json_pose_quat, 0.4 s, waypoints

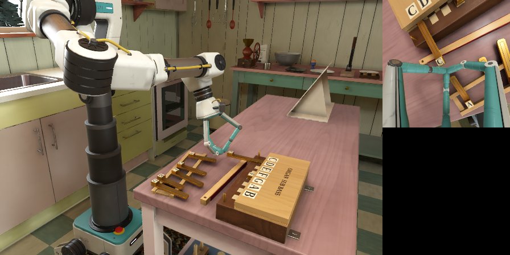R 540 -13 32, 39 -1 -92, -82 -46 -34, 0, tips 0 -6 168, 5 3 168, -6 3 168. Base. Camera 804 -779 438, -42 84 -35, 89 45 1
{"arm": {"position": [0.540, -0.013, 0.032], "rotation": [0.097, -0.837, 0.510, -0.172], "gripper": 0.000, "thumb": [0.000, -0.006, 0.168], "index": [0.005, 0.003, 0.168], "middle": [-0.006, 0.003, 0.168]}, "base": [0.000, 0.000, 0.000]}

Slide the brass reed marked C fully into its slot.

{"arm": {"position": [0.591, -0.015, 0.032], "rotation": [0.094, -0.836, 0.513, -0.173], "thumb": [0.000, 0.000, 0.164], "index": [-0.003, -0.002, 0.163], "middle": [0.002, -0.002, 0.163]}}
